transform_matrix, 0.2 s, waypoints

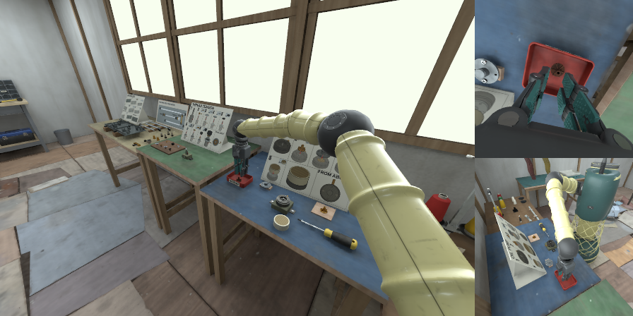R 949 22 60, 0 0 -100, 58 81 0, 26. Base. Camera 142 4 552, 89 4 -46, 5 -100 0
matrix: -0.815 0.580 -0.004 0.949 0.580 0.815 -0.001 0.022 0.003 -0.003 -1.000 0.060; gripper: 0.026
base: 0.000 0.000 0.000

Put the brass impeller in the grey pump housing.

matrix: -0.814 0.581 -0.005 0.936 0.581 0.814 0.000 -0.001 0.004 -0.003 -1.000 0.079; gripper: 0.040
